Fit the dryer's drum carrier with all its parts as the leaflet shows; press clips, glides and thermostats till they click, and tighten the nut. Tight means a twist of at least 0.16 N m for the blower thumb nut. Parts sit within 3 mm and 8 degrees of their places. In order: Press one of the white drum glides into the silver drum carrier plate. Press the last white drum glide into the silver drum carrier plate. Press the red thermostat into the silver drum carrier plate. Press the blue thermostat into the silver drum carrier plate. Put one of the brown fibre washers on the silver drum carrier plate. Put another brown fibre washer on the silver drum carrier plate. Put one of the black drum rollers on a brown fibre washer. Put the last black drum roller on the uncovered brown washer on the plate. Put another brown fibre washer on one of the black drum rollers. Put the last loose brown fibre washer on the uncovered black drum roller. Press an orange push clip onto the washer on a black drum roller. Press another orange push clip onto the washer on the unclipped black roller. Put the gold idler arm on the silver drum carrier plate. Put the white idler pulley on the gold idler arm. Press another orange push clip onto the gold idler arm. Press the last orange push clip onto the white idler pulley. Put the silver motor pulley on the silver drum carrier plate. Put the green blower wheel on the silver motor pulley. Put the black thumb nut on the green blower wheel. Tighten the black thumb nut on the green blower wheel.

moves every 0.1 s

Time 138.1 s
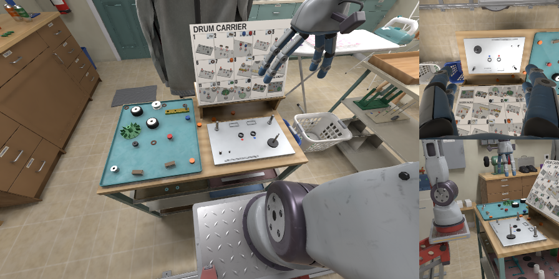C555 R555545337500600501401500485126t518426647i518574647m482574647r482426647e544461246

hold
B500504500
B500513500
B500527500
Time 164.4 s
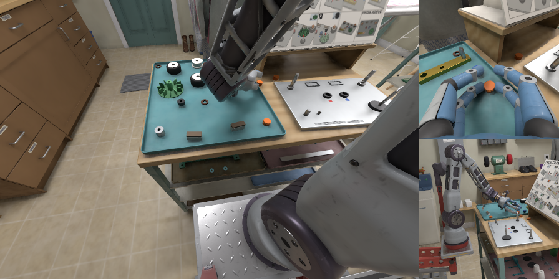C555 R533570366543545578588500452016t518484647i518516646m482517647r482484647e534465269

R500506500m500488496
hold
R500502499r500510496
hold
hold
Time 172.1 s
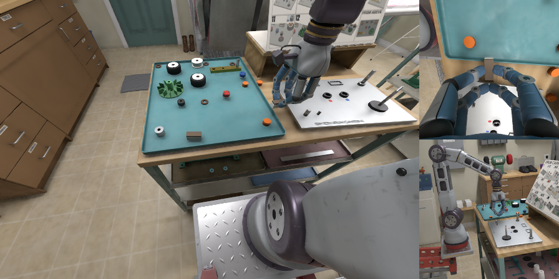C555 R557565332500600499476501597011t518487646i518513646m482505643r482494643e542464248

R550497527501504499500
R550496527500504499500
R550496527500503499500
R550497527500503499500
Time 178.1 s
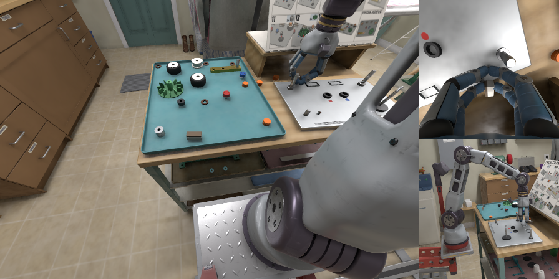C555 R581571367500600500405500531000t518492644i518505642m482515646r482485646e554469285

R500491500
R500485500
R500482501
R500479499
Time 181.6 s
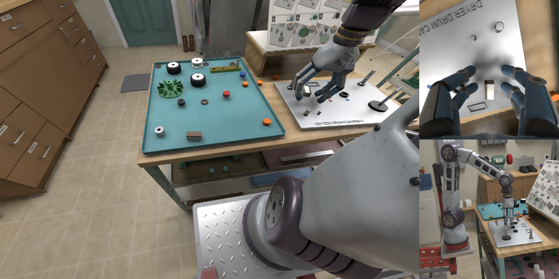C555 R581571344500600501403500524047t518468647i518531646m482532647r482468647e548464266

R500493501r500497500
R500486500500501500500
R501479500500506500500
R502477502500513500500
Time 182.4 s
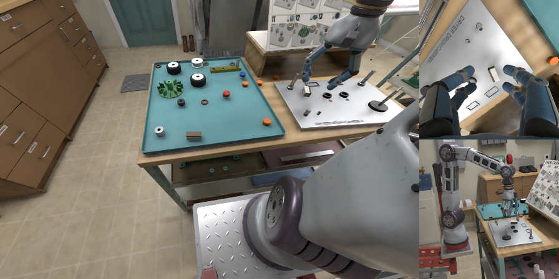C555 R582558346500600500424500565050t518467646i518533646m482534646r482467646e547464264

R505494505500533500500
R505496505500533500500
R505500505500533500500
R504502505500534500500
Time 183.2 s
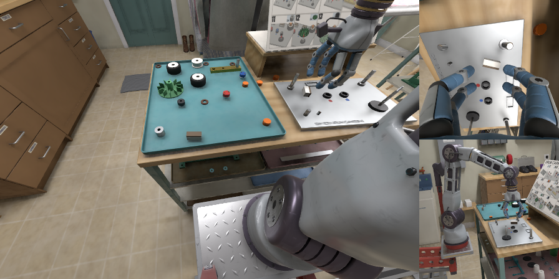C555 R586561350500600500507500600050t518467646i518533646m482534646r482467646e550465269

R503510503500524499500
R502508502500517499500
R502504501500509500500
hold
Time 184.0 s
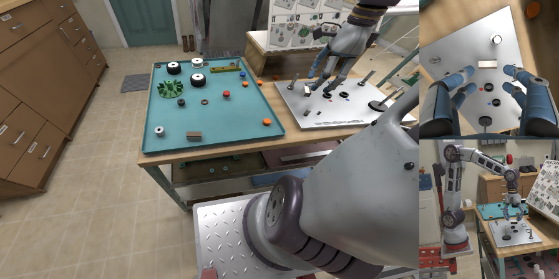C555 R587563350500600500527500596050t518467646i518533646m482534646r482467646e551465271

R500512498500499500500
R500515498
R500513498
R500512499
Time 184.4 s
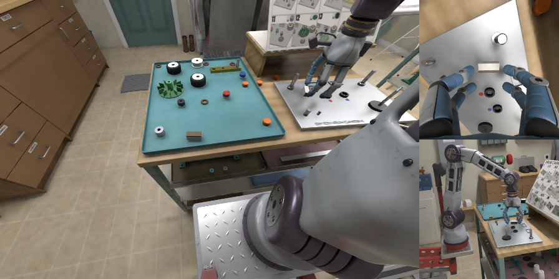C555 R587569350500600500526500596050t518467646i518533646m482534646r482467646e552466272

R500511500
R500507501
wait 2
Rt500502500i500498500m500499500r500502500
Rt500505500i500495500m500495500r500505500
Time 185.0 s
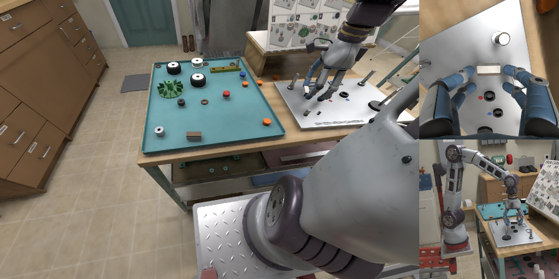C555 R587571350500600500526500596050t518467646i518533646m482534646r482467647e552466274

Rm500492500
Rt500505500i500495500m500495500r500505500
Rt500505500i500495500m500495500r500505500
Rt500505500i500495500m500495500r500505500
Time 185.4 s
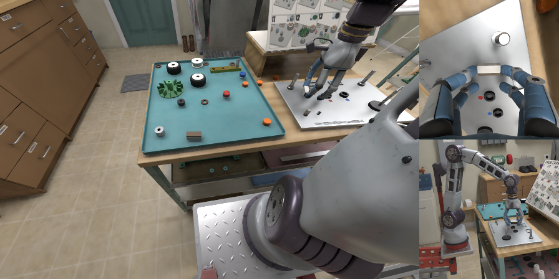C555 R587571350500600500526500596040t518473647i518528646m482528646r482472647e552466274

Rt500502499i500497499m500497499r500503499
Rt500506498i500490497m500492498r500508498
Rt500510497i500484495m500487496r500513496
Rt500511497i500484495m500487496r500513496
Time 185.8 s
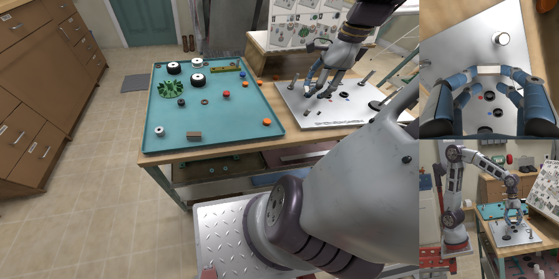C555 R587571350500600500526500596036t518474646i518526646m482519644r482481645e552466274

Rt500513497i500482496m500489497r500511497
Rt500514496i500482495
Rt500513496r500503499
Rt500510497i500485496m500503501r500497501
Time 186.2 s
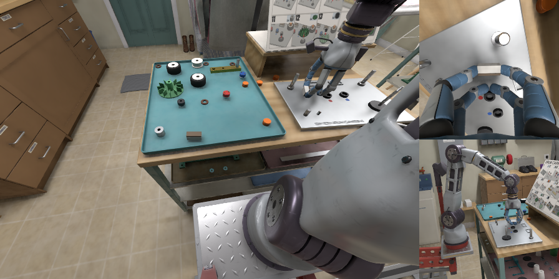C555 R587571350500600500526500596035t518475646i518526646m482508642r482492642e552466274

R500500500500500499500t500508498i500489497m500507502r500493502
R499496500499500496500t500506499i500491498m500509503r500491503
R498493500498500491500t500505499i500493499m500508503r500492503
R498492500496500486500r500496502
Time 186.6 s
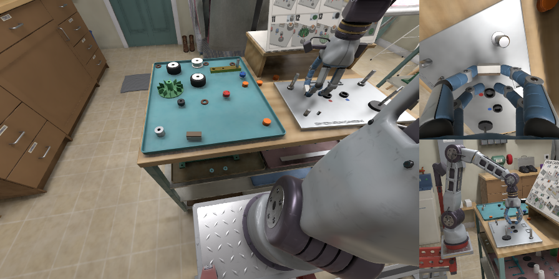C555 R587570350506600498527500596036t518474647i518526647m482516644r482483644e551466273

R497494501495500483500t500508498i500490498m500499500r500501500
R497495501495500482500i500488497m500497499r500503499
R497495501495500481500
R496495501495500481500t500507498i500490497m500499500r500500499
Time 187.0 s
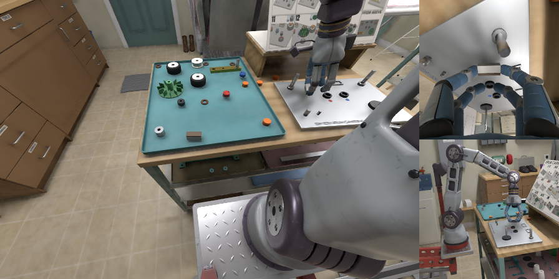C555 R586567350533594491527500596036t518475647i518526647m482515644r482484644e548465273

R496496501495499481500t500506499i500491498m500502501r500498501
R496498501495499481500t500505499i500493498m500504501r500496501
R496499501495500481500
R496499502495500481500t500504499i500494499m500503501r500497501
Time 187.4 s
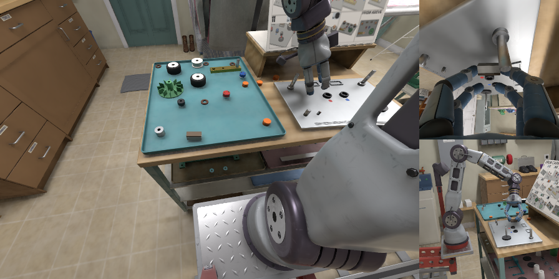C555 R585566350556581485526499596036t518474647i518526647m482519645r482481645e545466278

R496499501495500481500t500505498i500493498m500501500r500499500
R496500501494500481500t500507498i500490497m500497499r500503499
R496501501494500481500t500508498i500489497
R496502501495500482500t500510497i500486496m500493498r500507498
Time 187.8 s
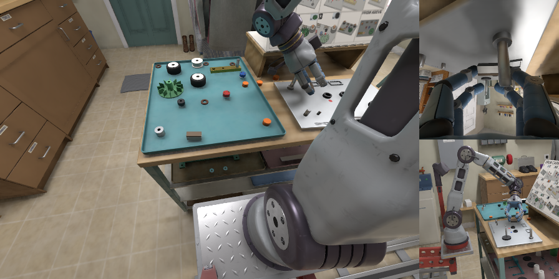C555 R584565350575562479526500597036t518475647i518526647m482517645r482483644e542469287

R496502501496500483500t500511497i500484496m500493498r500507498
R497502501497500487500i500485496m500495499r500505499
R498501501497500490500t500509498i500487497m500501500r500499500
Rt500507498i500490497m500505501r500495501
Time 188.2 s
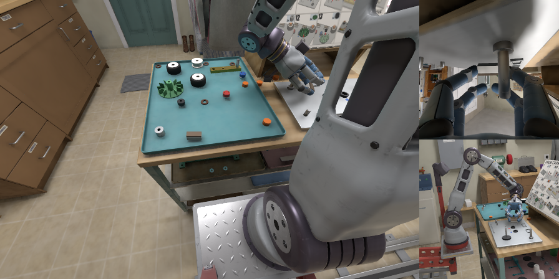C555 R584565351585547477526500597035t518475647i518526647m482512643r482487643e539472295

Rt500505499i500492498m500507502r500493502
R500500500t500504499i500494499m500506502r500494502
hold
Rt500507498i500491498m500499500r500501500
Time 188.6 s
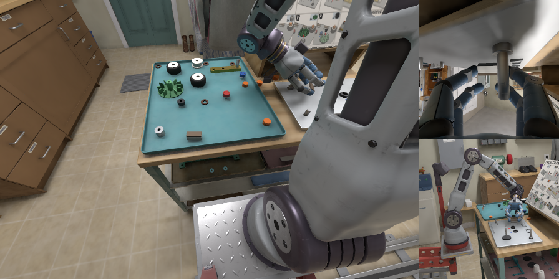C555 R584565351585547477526500596036t518474647i518526647m482519645r482481645e538472296

R500501500
R500503500t500506499i500491498m500499500r500501500
R500505500i500492498
R500506500t500505499m500501500r500499500
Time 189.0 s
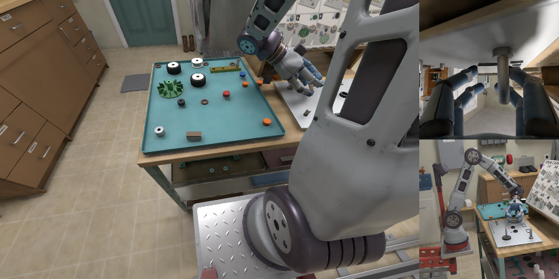C555 R584567351585547477526500596036t518475647i518527647m482517645r482482645e538473297

R500505500i500493498m500502500r500498500
R499503500t500504499i500494499m500503501r500497501
R499502500t500503499i500495499m500503501r500497501
R498502500t500504499i500494499m500501500r500499500
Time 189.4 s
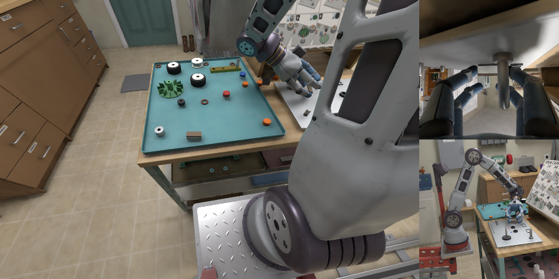C555 R583568351585547477526500596036t518474647i518527647m482520646r482480646e538473298

R498502500i500493499
R498502500
R499502501
R499502501
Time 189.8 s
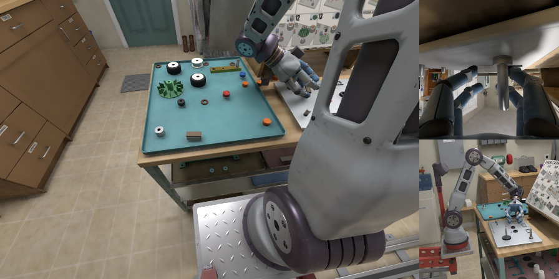C555 R582568351585547477526500596036t518474647i518526647m482520645r482480645e538473298

R499501500
hold
hold
hold
R500500500t500502499i500496499
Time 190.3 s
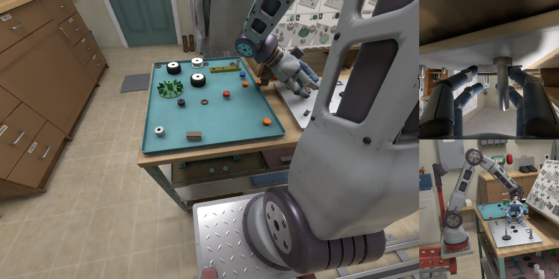C555 R582569351585547477526500596036t518474647i518527647m482520645r482480645e538474298

R500499500t500501500i500499500
Rt500499500i500501500m500501500r500499500
Ri500501500
Rt500499500i500501500m500502500r500498500
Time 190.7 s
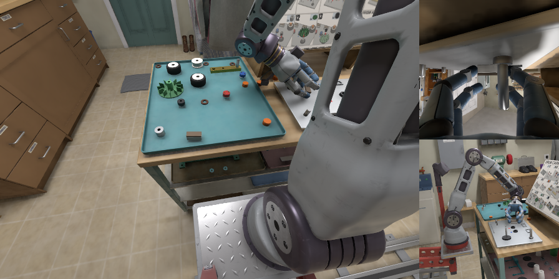C555 R582568351585547477526500596039t518473647i518528647m482521645r482479645e538473298

R500499500t500499500i500501500m500502500r500498500
R500493500t500495500i500505500m500506500r500494500
R500487500501501500500t500493500i500507500m500511501r500490501
R500488499505505503500t500495500i500505500r500490501
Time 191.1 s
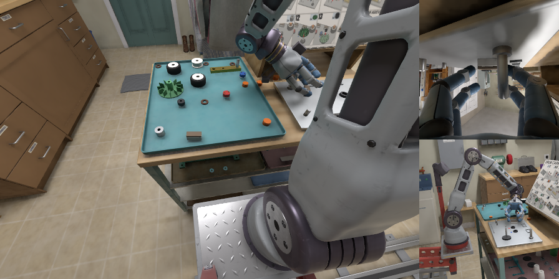C555 R582565351585548477527499596050t518467647i518533647m482528646r482472646e538473296

R500493498510510507500m500507501
R501496497516515511500i500500499
R501496496519519513500t500500499m500502500r500498500
R502496496521521513500
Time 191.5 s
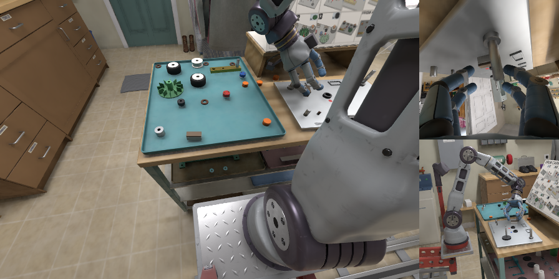C555 R582564349570566472549484586051t518467647i518533646m482533647r482467646e541470290

R502497497520522513500
R502497497520523513500
R501497497519524513500
R501497496518525513500
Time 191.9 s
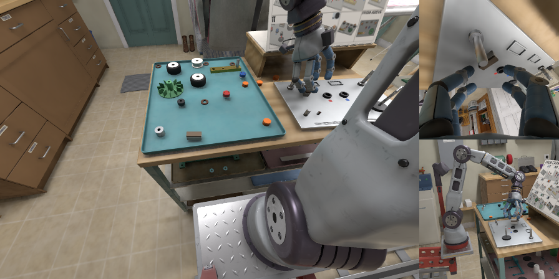C555 R582563348547584474577475559051t518467646i518534646m482533647r482467646e545467282

R502497496518525513500
R502497496517525512500
R502497496516526512500
R501498496515526512500
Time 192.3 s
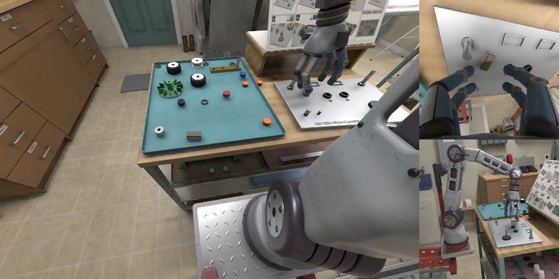C555 R582562347523596482596481521051t518467646i518534646m482533647r482467646e548466275

R501498495515527512500
R501498495514526511500
R501498495513525510500
R501498495510519508500
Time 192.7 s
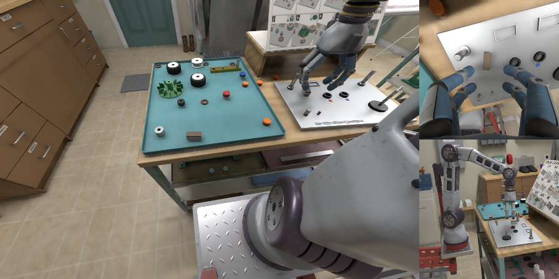C555 R582562346506600495599493488051t518467646i518534646m482533647r482467646e548464267

R501499496506514506500
R500499498503507503500
hold
R500500500
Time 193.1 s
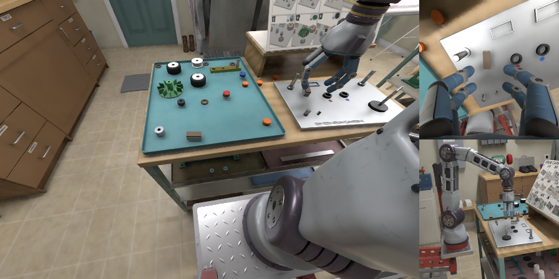C555 R582561345500600500597500475051t518467646i518534646m482533647r482467646e547464264

hold
hold
R498503500t500503500i500497500m500497500r500503500
R496506501500501500500t500506500i500493500m500493500r500507500
R496508501t500509500i500490500m500490500r500510500
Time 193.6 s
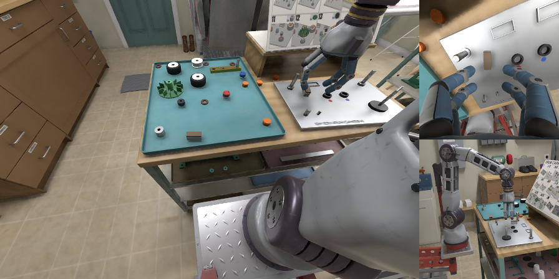C555 R581562345500600500597500475046t518469646i518531646m482531647r482469646e547464264

R498508500t500503499i500496499m500495499r500504499
R499508500t500513497i500482495m500481495r500518495
R500508500t500501500i500499500m500498500r500501500
R500509500t500502501i500499501m500500501r500501501
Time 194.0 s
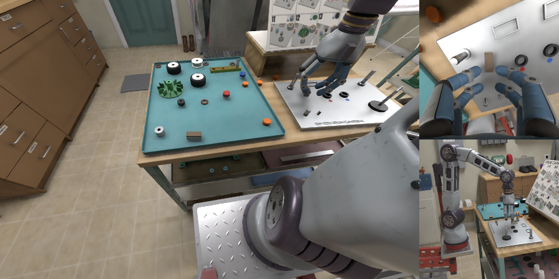C555 R580566345500600500597500474022t518480645i518518644m482517644r482482644e548464266

R500509500t500505500i500493499m500492499r500507499
R500509500t500517494i500476491m500475490r500524491
R500508500t500499501i500501501m500501501r500499501
R500505500i500510504m500511504r500490504
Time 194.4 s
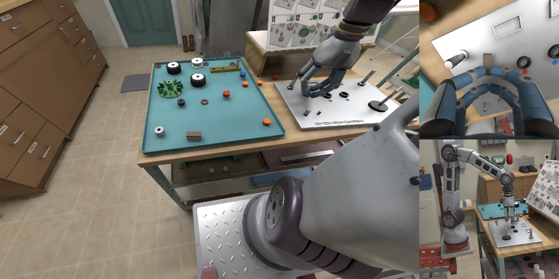C555 R581569345500600500597500474007t518487643i518509642m482506642r482492642e548464267

Rt500490504i500516506r500486505
hold
Rt500499500i500503500m500503500
Ri500499499
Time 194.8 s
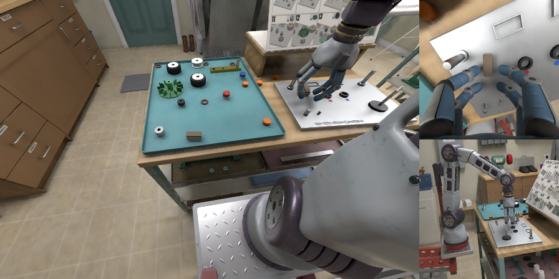C555 R580570345500600500597500474030t518477647i518524647m482521647r482479647e549464267

R499500500t500505499i500494499m500495499r500504500
R498501500t500508500i500491500m500494500r500505500
Rt500510500i500489500m500495500r500505500
Rt500505500i500495500m500495500r500505500
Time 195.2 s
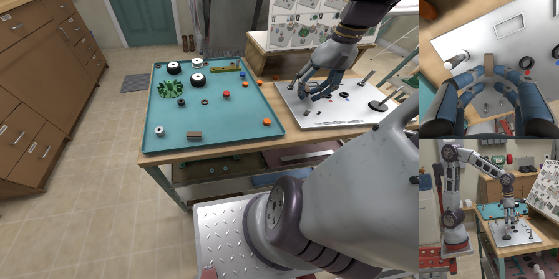C555 R580570345500600500597500474014t518486647i518515647m482516647r482483647e548464267

Rt500504500i500495500m500495500r500505500
Rt500502499i500497499m500499499r500502499
R500496500t500507497i500489496m500493497r500507497
R500489500t500512495i500482492m500487494r500514494
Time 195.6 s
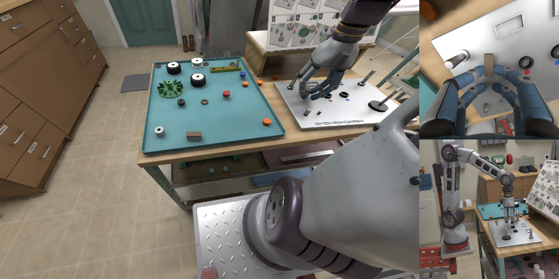C555 R580570345500600500597500474012t518486647i518515647m482513645r482488646e548464267

R502483502500503500500t500515493i500478490m500483492r500517492
R506482505500508500500i500479490m500488494r500512494
R512486509500515500500i500479490r500510495
R519494513500523500500
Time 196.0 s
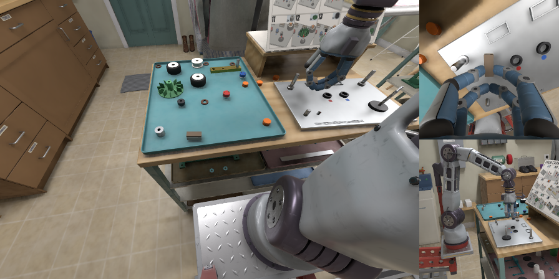C555 R583563347500600500592500460010t518487646i518514647m482506643r482494643e548464266

R523500516500528500500
R525503518500530500500
R525502518500531500500
R525503517500531500500
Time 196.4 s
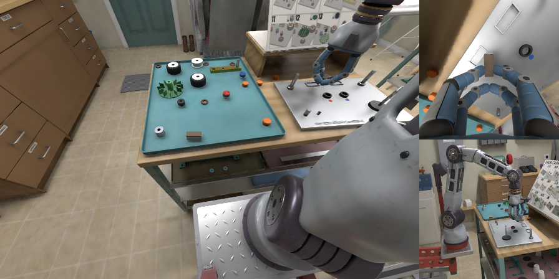C555 R593563354500600500567500426010t518487646i518514647m482506643r482494643e554466275

R524502517500531500500
R524502517500531499500
R524502517500530499500
R523502516500528499500
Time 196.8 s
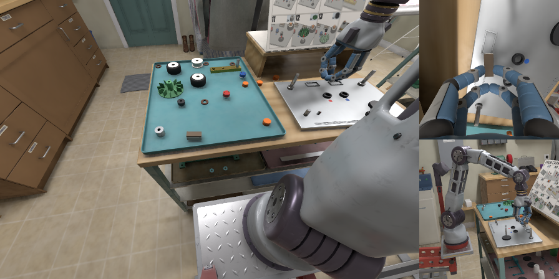C555 R603564361500600500530500405010t518487646i518514647m482506643r482494643e560469283

R519502514500524500500
R514501510500518500500
R509501506500511500500
hold
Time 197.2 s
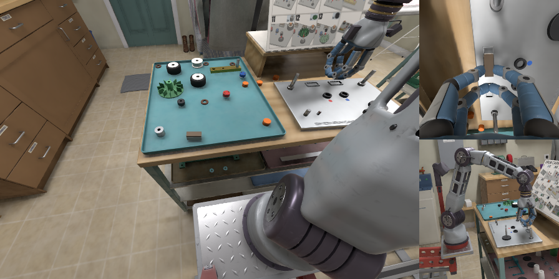C555 R608565365499600500508500400010t518487646i518514647m482506643r482494643e564471288

hold
hold
R501502500500500496500
R503504500500500494500
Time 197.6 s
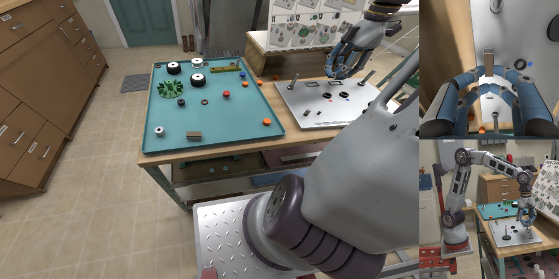C555 R609565365503600500507500400010t518487646i518514647m482506643r482494643e563471288

R502507501500501494500
R502508500500501496500
R501506500500500497500
hold
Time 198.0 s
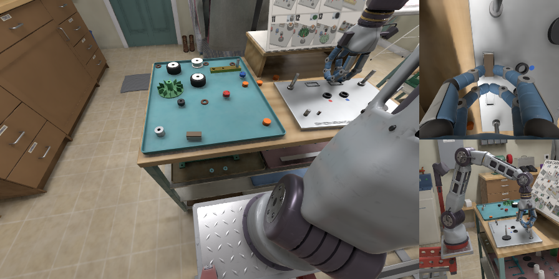C555 R610568365508600500507499400010t518487646i518514647m482506643r482494643e563471288

hold
hold
R499503500
R499505500
R500507500
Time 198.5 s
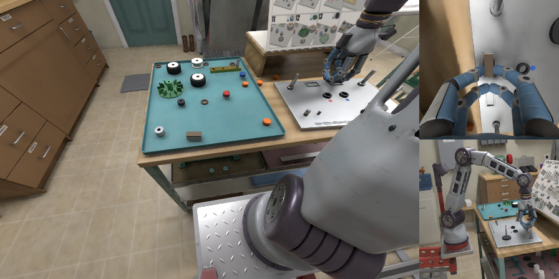C555 R609569365508600500507499400010t518487646i518514647m482506643r482494643e562471289

R500507499
R500508500
R500507500
hold
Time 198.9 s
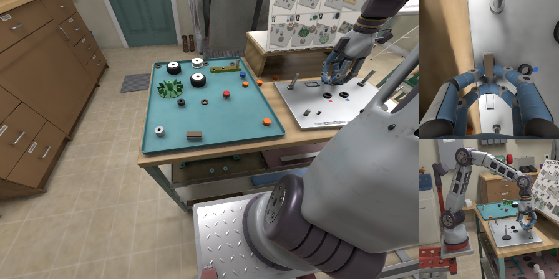C555 R609571365508600500507500400010t518488646i518514646m482506643r482494643e563472289

R500504500500500501500
R500502500
R500500500
hold
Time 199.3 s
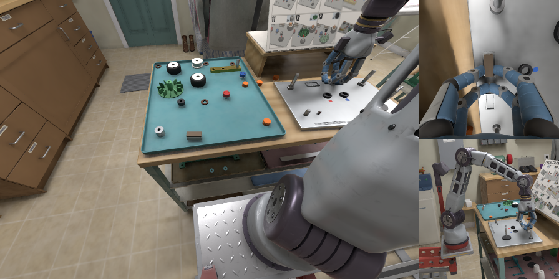C555 R609571365508600500507500400010t518487646i518514646m482506643r482494643e563472289

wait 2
R500500500t500507498i500489496m500495498r500505498
Rt500499500i500499500m500499500r500501500
R500500500i500501500m500501500r500499500
hold
Rt500500499i500501500m500501500r500499500
R500499500t500499500m500501500r500499500
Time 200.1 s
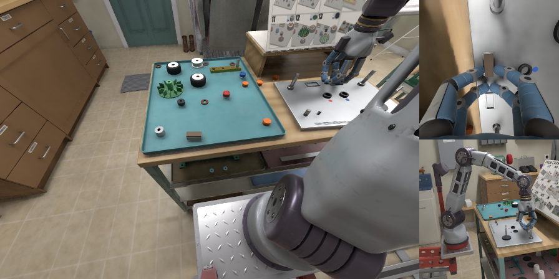C555 R609571365508600500507500400015t518485646i518516647m482508643r482492643e563472289

R500493500t500495500i500505500m500505500r500495500
R499485499t500492500i500507500m500510502r500490502
R496476498501498499500t500494500i500505499m500511502r500489502
R490472495502493499500i500503500m500509503r500491503
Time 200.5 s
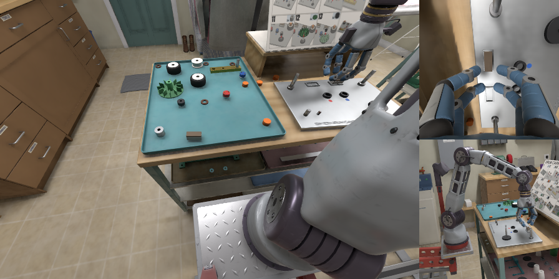C555 R608564364508600501509500400027t518478646i518521646m482517645r482483645e561471287

R478475489502482500500m500506502r500494502
R468483484500472500500
R465489482500466500500
R466492483500464500500r500499500
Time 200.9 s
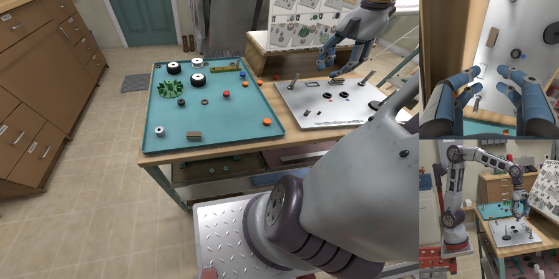C555 R596557358508600505547501411028t518478646i518522647m482521646r482479647e554466276

R468494484500464501500
R470495486499465500500
R472496486500465500500
R472496487500465500500
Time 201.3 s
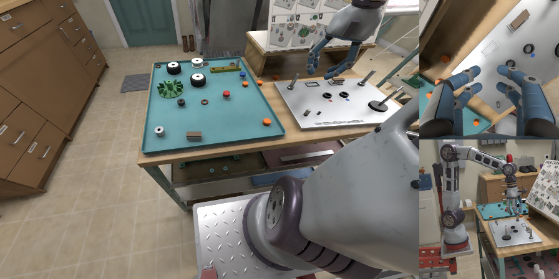C555 R584555353505600508583501445028t518478646i518522647m482521646r482478647e548464266

R474497487500465499500
R475497487501465499500
R476497487501465499500
R476497488501464499500
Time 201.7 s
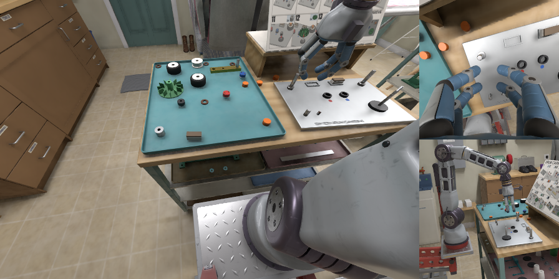C555 R573554348503599511600498491028t518478646i518522647m482521646r482478647e544463256

R476498489502464498500
R477498489502465498500
R477499489502465498500
R478499489502465498500
